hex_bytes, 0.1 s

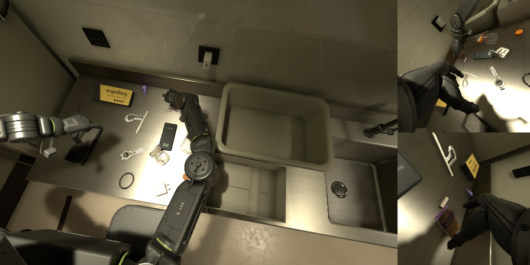R -81 806 496, 16 88 44, -94 0 33, 78, tips 12 -8 104, 18 85 105, 4 80 106, -9 34 55, -18 33 50. L -365 662 256, 0 100 0, -76 0 -65, 48, tips 13 2 104, 13 -80 105, 5 -37 62, -9 -34 55, -18 -33 50. Base. Camera 1666, 4 92 38, 100 -5 0

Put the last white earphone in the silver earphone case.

80080080080080080000080080080080080080080080080080080080080080080080080080080080080066D800800800800800800800800800800800800800800800800800800
